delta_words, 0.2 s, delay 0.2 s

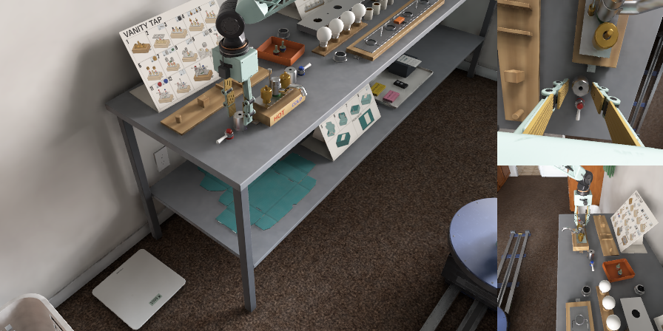R -79 984 1291, 0 100 0, 75 0 -66, 60. Base. Camera 1842, -3 69 72, 100 5 0

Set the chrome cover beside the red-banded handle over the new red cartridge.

R right 0 close 23 B500500500
